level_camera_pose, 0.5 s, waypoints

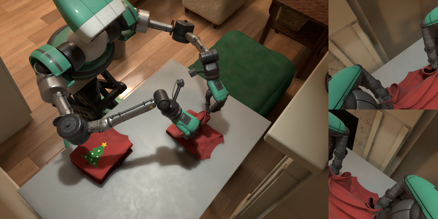R 157 1025 605, 12 98 18, 86 -1 -50, 0, tips 14 43 124, 23 52 126, 2 49 125, -13 47 122, -28 49 109. L 245 1024 702, -15 98 -16, -64 3 77, 0, tips 16 -37 125, 22 -52 126, 9 -51 126, -13 -47 121, -28 -49 110. Base. Camera 1952, 4 83 56, 100 -5 0
R539756401512598518586499450000t500500500i500500500m500500500r500500500l500500500 L561756426485598484436503577000t500500500i500500500m500500500r500500500l500500500 B500500500

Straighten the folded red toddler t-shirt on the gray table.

R545773396508597521587503451000t506534481i495477489m503491495r500501500 L567773421481598489437497577000t504461479i497522489m496513493
